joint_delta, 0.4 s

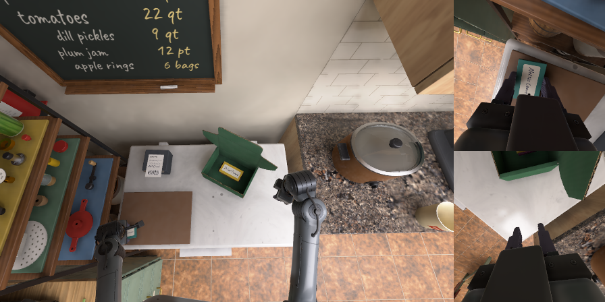R joints -11 -8 2 112 -25 -100 -47, 362 -186 1055, 1 5 -100, 93 -37 0, 36. L joints -32 -5 31 95 0 -62 79, 128 461 879, -7 20 -98, 95 31 0, 54. Torso joints 721. Base. Camera 216 7 1828, 36 4 -93, 12 -99 0

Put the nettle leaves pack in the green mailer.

L452497487604441466444492 B500500500
